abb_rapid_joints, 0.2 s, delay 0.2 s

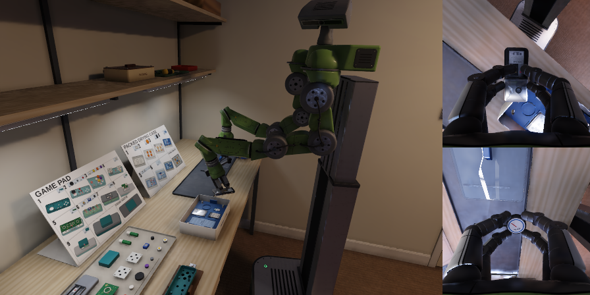R joints 20 -17 56 69 128 137 -66, 443 -328 114, 0 0 -100, -100 9 0, 16, tips 19 -15 145, 18 16 145, -18 17 145, -18 -17 145. L joints -11 -15 79 25 63 -132 0, 418 67 96, -33 -19 -93, -48 88 -1, 5, tips 18 14 142, 18 -7 141, -18 -27 146, -18 27 146. Torso joints 794. Base. Camera 328 1186 730, 9 -93 -35, -99 -11 3
T_ROB_R: MoveAbsJ [19.6,-17.3,55.6,69.1,128.0,137.1,-66.3], vmax, fine, tool0;
T_ROB_R: g_MoveTo 15.6;
T_ROB_R: Set_thumb [19.1,-15.4,144.8];
T_ROB_R: Set_index [18.4,16.1,145.0];
T_ROB_R: Set_middle [-18.4,16.5,145.1];
T_ROB_R: Set_ring [-18.4,-16.7,144.9];
T_ROB_L: MoveAbsJ [-11.3,-15.2,78.7,24.9,63.2,-132.1,-0.1], vmax, fine, tool0;
T_ROB_L: g_MoveTo 5.4;
T_ROB_L: Set_thumb [18.3,14.0,142.0];
T_ROB_L: Set_index [18.4,-7.5,140.7];
T_ROB_L: Set_middle [-18.4,-27.5,146.0];
T_ROB_L: Set_ring [-18.4,27.2,146.1];
Set_torso [794.1];
Set_base [0.0,0.0,0.0];

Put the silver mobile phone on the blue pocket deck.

T_ROB_R: MoveAbsJ [19.6,-18.1,57.4,68.1,127.9,137.2,-66.4], vmax, fine, tool0;
T_ROB_R: g_MoveTo 14.8;
T_ROB_R: Set_thumb [19.2,-15.1,144.7];
T_ROB_R: Set_index [18.4,16.5,144.9];
T_ROB_R: Set_middle [-18.4,16.5,144.8];
T_ROB_R: Set_ring [-18.4,-16.8,144.8];
T_ROB_L: MoveAbsJ [-1.2,-0.5,70.1,20.2,63.2,-147.0,-21.2], vmax, fine, tool0;
T_ROB_L: g_MoveTo 5.3;
T_ROB_L: Set_thumb [18.3,13.4,141.9];
T_ROB_L: Set_index [18.4,-7.3,140.3];
T_ROB_L: Set_middle [-18.4,-5.3,138.6];
T_ROB_L: Set_ring [-18.4,5.0,138.6];
Set_torso [791.3];
Set_base [0.0,0.1,0.0];
